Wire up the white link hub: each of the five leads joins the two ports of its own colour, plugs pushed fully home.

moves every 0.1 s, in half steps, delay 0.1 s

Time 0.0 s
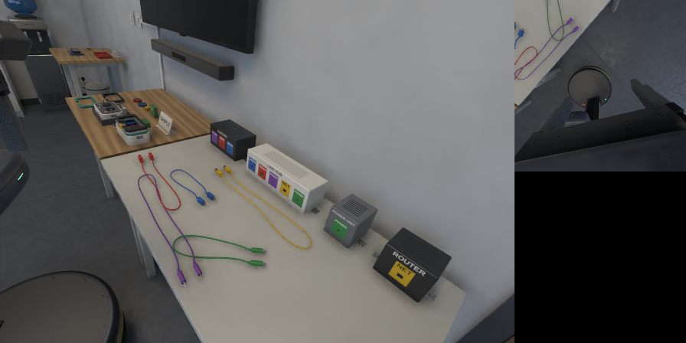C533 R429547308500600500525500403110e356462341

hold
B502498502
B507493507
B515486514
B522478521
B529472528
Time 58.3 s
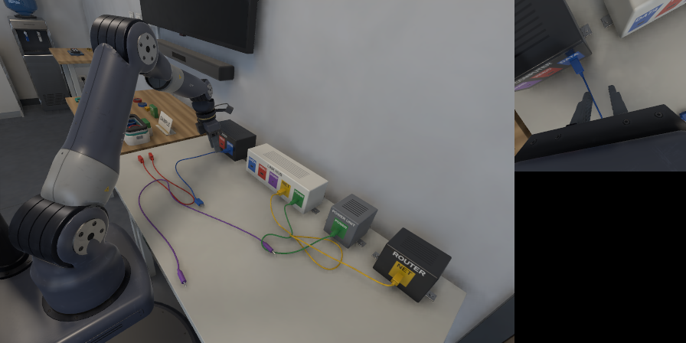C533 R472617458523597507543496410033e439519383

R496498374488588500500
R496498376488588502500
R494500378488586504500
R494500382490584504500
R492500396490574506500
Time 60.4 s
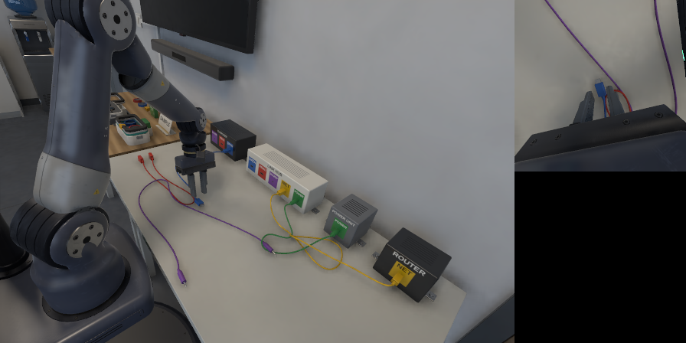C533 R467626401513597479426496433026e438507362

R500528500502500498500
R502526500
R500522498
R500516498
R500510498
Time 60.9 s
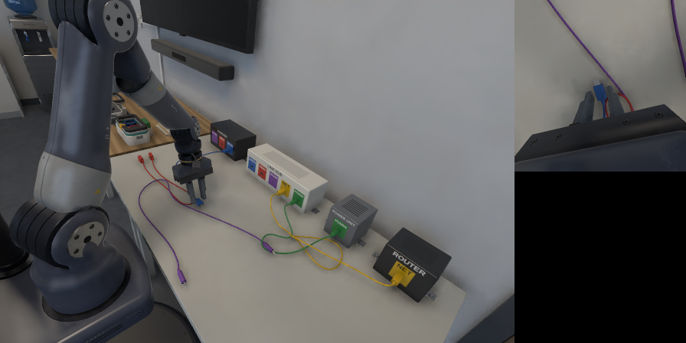C533 R467633401517597482426500432026e438509365

hold
hold
R500498498500500500491
hold
hold
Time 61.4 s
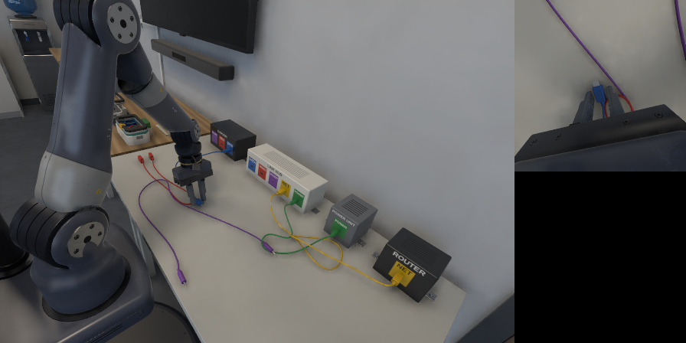C533 R467634401517597482426500432023e439509366

hold
R502500500
R506506504
R508510506
R508508506
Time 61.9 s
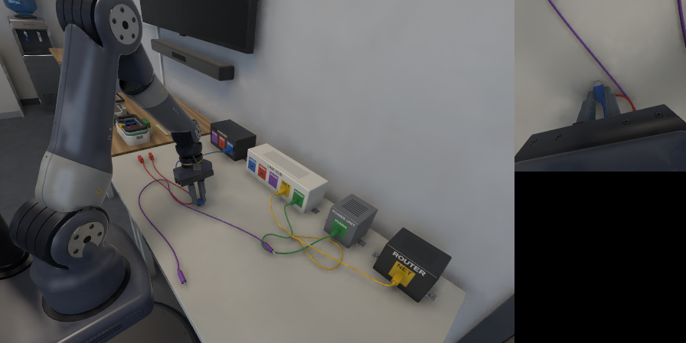C533 R468635402517597482426500432018e439510367

R508506504
R506504504502500500491
R504504502502500500491
R504504500500500500491
hold
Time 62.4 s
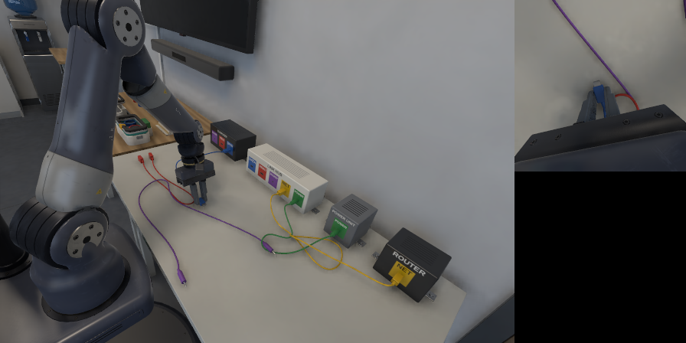C533 R469636403516597482426500433017e440510368

hold
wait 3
R508486506
R514466514502498500500
R522446522500490500500
R529438531500478500500
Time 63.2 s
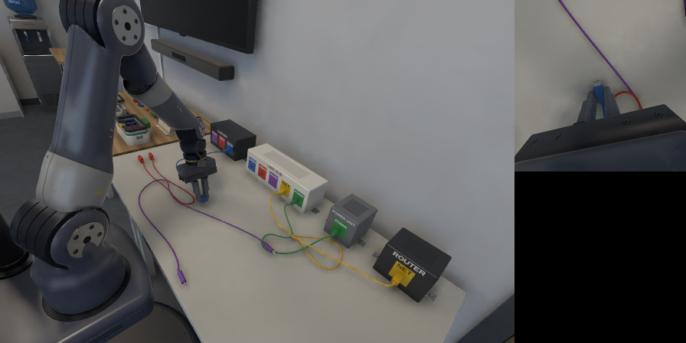C533 R470632404516597482427500432017e440509366

R535452539500454500500
R537474543500432498500
R537488543500424498500
R535494543502422500500
R535494543502420500500
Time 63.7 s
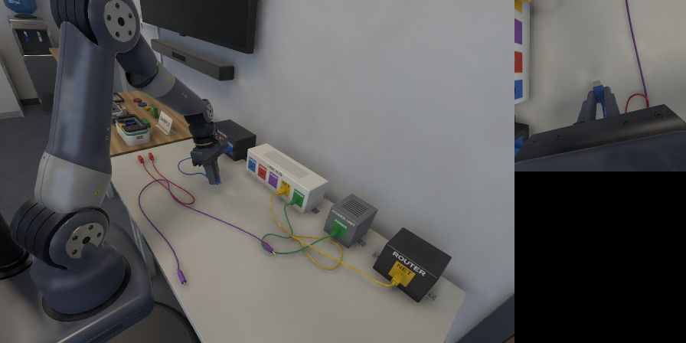C533 R480622415523597491466500406017e440508364

R535494543500420498500
R533494543500422498500
R533496543500422500500
R535500541500432500500
R537506541500444500500
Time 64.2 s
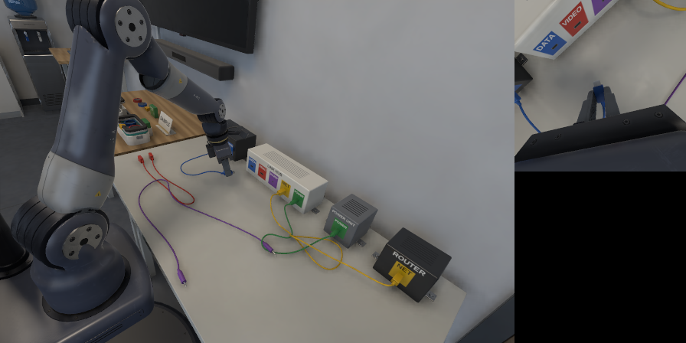C533 R489621428522597509539500408017e444510365

R539514539500464500500
R541522537500482500500
R533520527
R522514516
R512506506502500498500
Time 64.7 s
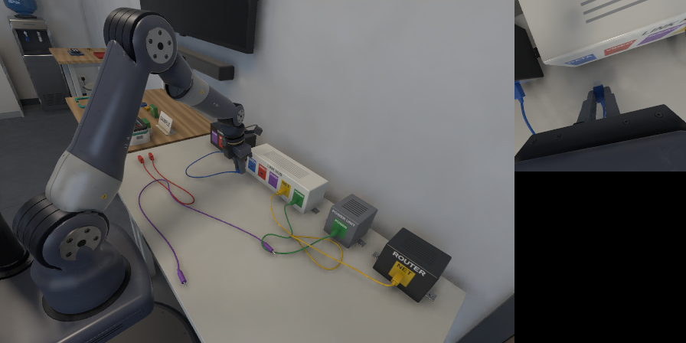C533 R499625438518597515564500423017e452517373

hold
R498498498
hold
hold
hold
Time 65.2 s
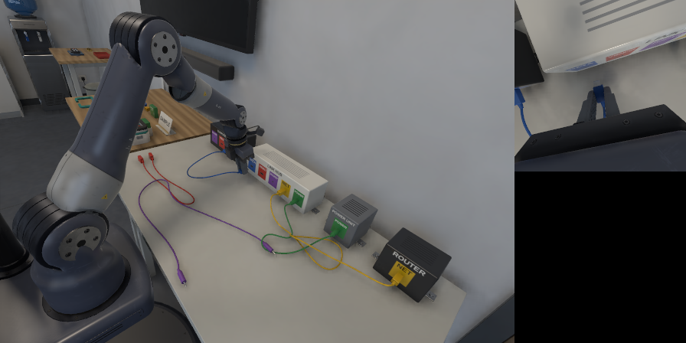C533 R501626439519597516564500424017e453518374

R502500506
R502502516
R502502520
R504500518
R506500512
R508500508
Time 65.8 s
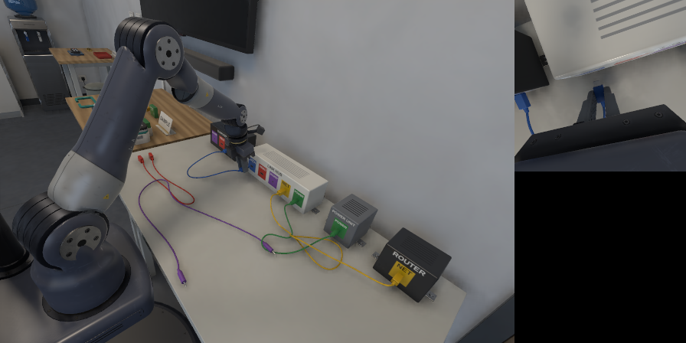C533 R501627443519597516564500423017e454520377

R508498506
R508498504
R510498504
R510498504
R510498506
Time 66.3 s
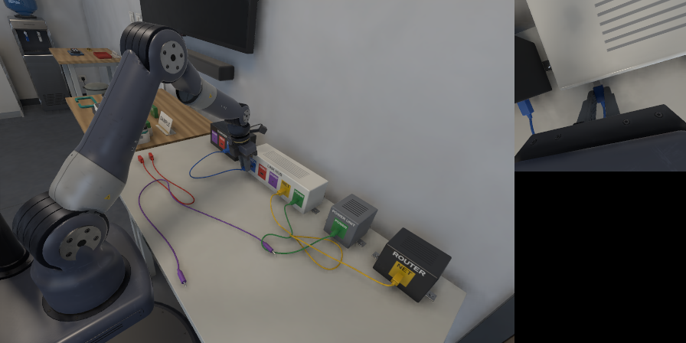C533 R503627446519597516564500424017e455522378

R510498508502500498500
R512498508
R514496512504500496500
R518496514
R522496516506500494500
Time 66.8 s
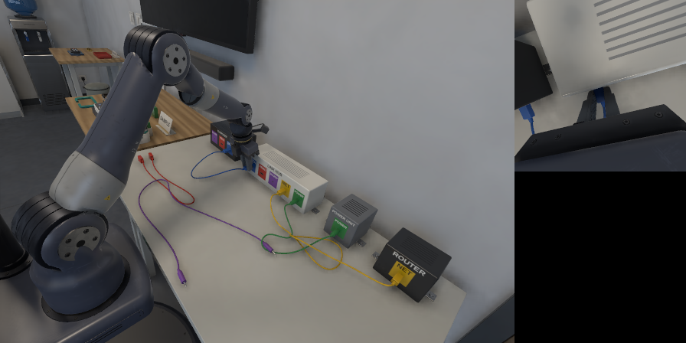C533 R505627447519597515564500423017e456523379

R524496520
R524496518506498492500
R522496518
hold
hold
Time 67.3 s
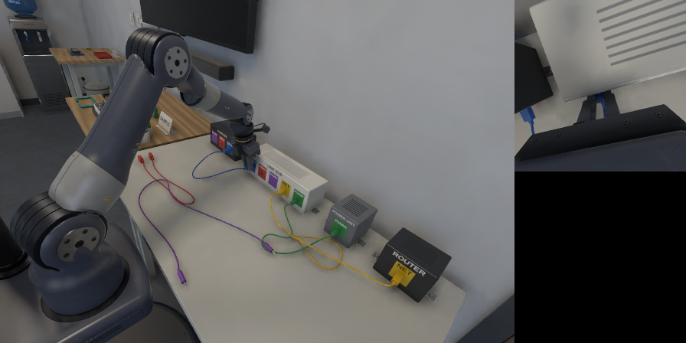C533 R506627448519597515565499424017e457524380

R512496508504500496500
R504498502502500500513
R502498500500500500500
hold
hold
R498494496
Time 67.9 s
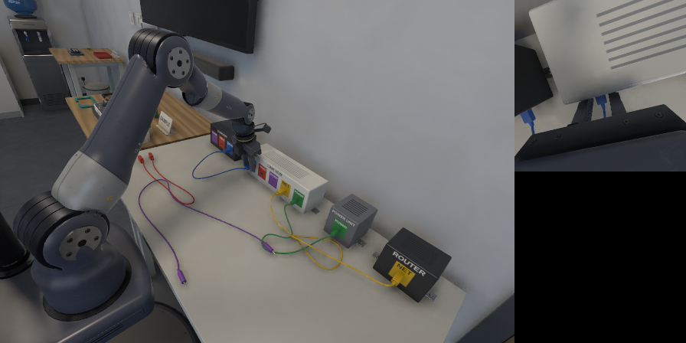C533 R507627448518597514565499424030e457524380

R492482492
R482468484
R465460471
R447458463502496500506
R422468476502482502500
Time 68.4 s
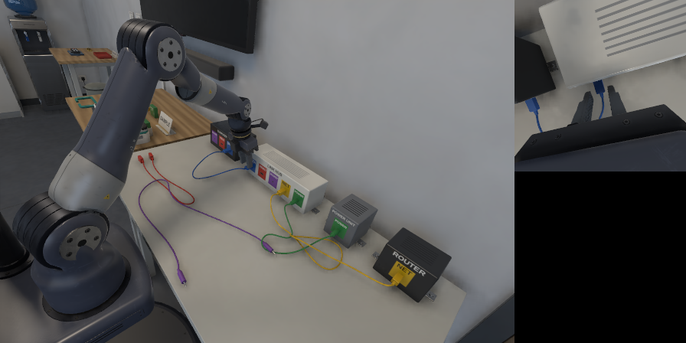C533 R502621445519597515565499424030e453519376

R400482498504466504500
R388492520504452506500
R383496532506446508500
R383500536506444508500
R381500536504442510500
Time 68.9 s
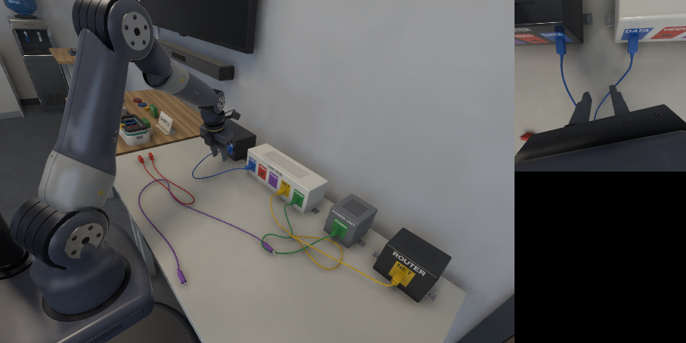C533 R476617446508597523586504450036e442511369

R383498536502442510500
R381498536502442510500
R379500534502442510500
R381500534500442510500
R385498532500444510500
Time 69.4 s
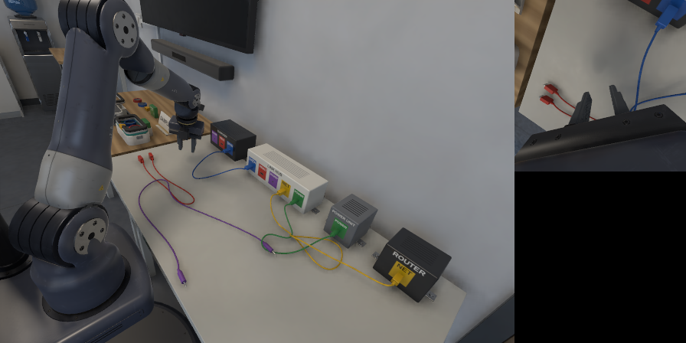C533 R443617455487596524599513502036e434512374

R389500530498446510500
R402502524498452510500
R416510520498460510500
R442526511496472510500
R462540503496484510500
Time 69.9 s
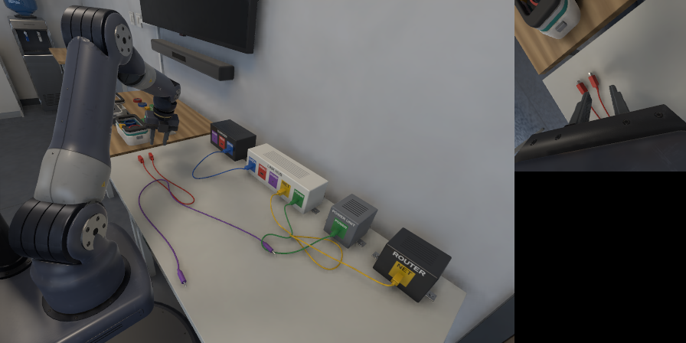C533 R414618463470595511586522547036e427519384

R480538498496494508500
R492528496498498506500
R498514496
hold
hold
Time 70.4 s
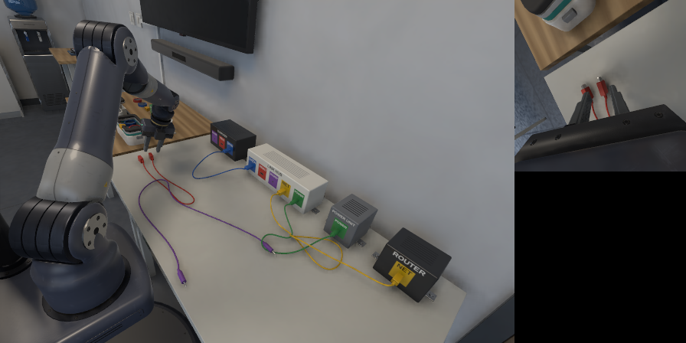C533 R409627463464593505580528552036e426524390

hold
hold
R508500508500498500488
R514502514500494500500
R510510508
R502518500
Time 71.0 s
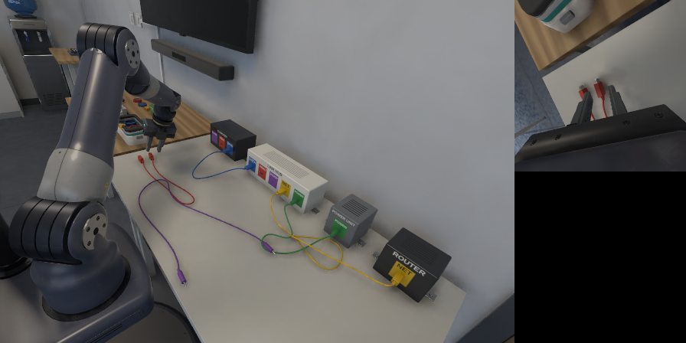C533 R410627465463593505579528554027e427526392

R496520496
R494520494
R494512494494500508500
R492506492488500518500
R490506492486500520500
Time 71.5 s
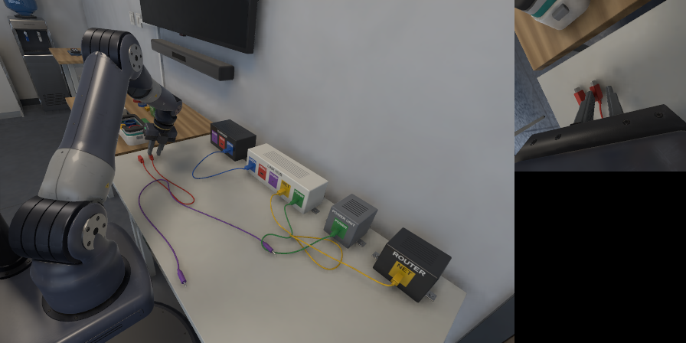C533 R409631464461592503578531554024e428528394

R488508490486500520500
R490510490488500522500
R490510492488500520500
R492508494492500512500
R494506494498500504497
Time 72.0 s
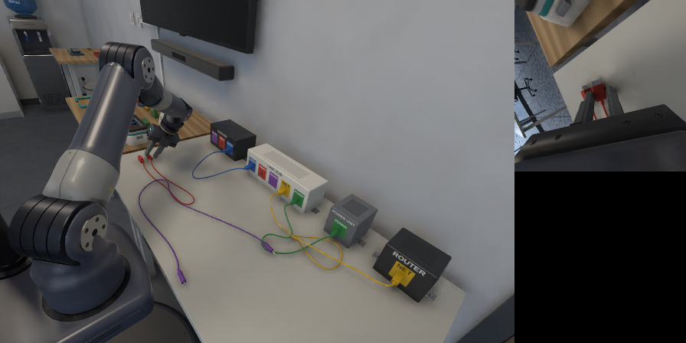C533 R406632462444582491570553548024e432535400

hold
R496504496502500496500
R496508496514500478500
R496512496527500461500
R496514496531500453500
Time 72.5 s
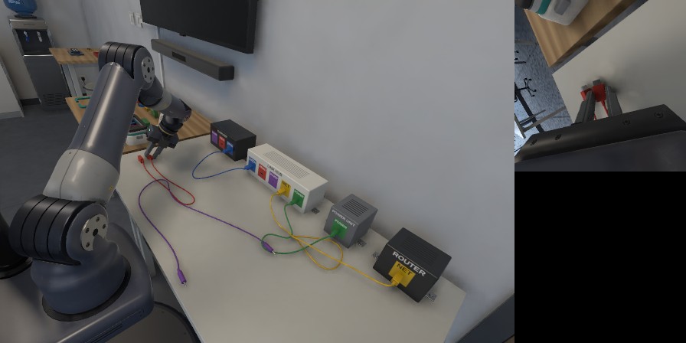C533 R406633462449586494573547550022e430533398

R498514496531500453500
R498512496527500461500
R498508496519500472490
R498506498510500486490
R498504498504500496490
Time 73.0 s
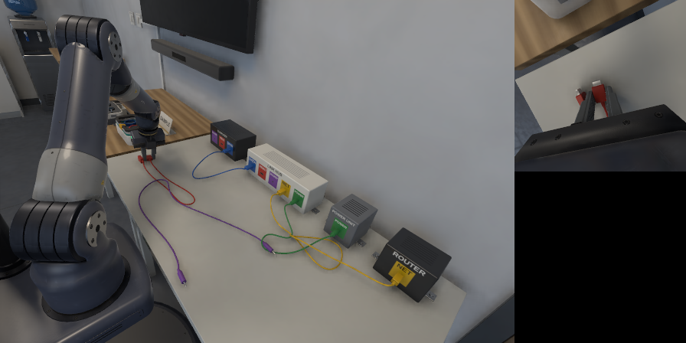C533 R406636462485597519582502557022e419522388

R500502498500500500500
hold
hold
R508486494
R518466490
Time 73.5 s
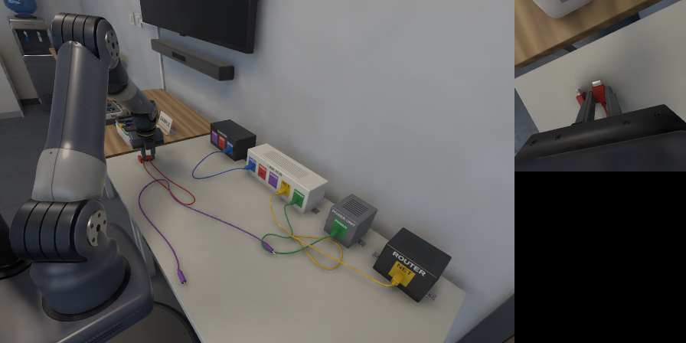C533 R406636462486597520582500557021e418522388

R532446485500504500500
R548442479500512500500
R571454469500524500500
R589474462500536500500
R601486456500544500500
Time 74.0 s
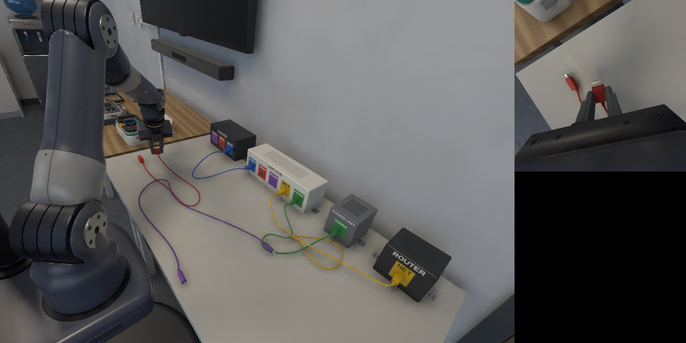C533 R419623456489597522589500545021e423515378

R607492454500550500500
R611496452500552500500
R609498452500550498500
R609496450498552498500
R611494450500552500500
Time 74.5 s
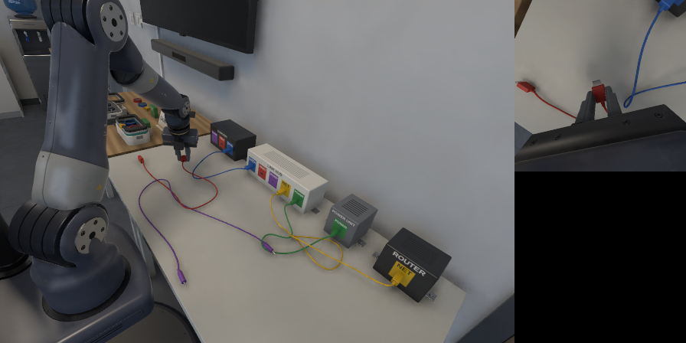C533 R448622444500597525600500500021e432509369

R611496450500552500500
R609498450498550498500
R609496452498550498500
R609496450500552500500
R603496452500550500500
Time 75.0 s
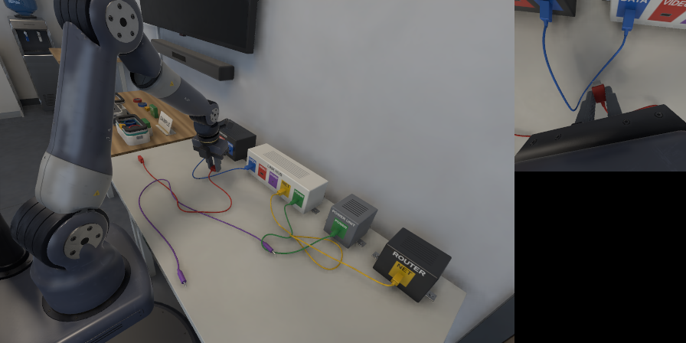C533 R479621431511597521588500453021e441508363

R599496456500546498500
R589502472500536498500
R576510487500526500500
R564516505500516500500
R552522519500508498500
